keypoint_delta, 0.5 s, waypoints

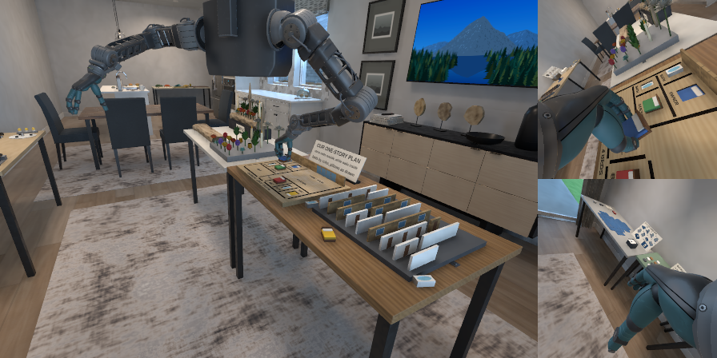R -700 159 1109, 0 100 0, -53 0 -85, 96, tips 15 -12 123, 21 106 124, 4 106 125, -13 107 122. L 84 422 1372, 0 100 0, 68 0 -73, 35, tips 15 -19 125, 24 -69 125, 7 -69 125, -10 -43 56. Base. Camera 1366, 1 37 93, 100 -2 0

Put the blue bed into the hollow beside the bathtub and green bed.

R500500500 L559507611484499508521499498t501484497i499508499m500508497r500500500 B500500500
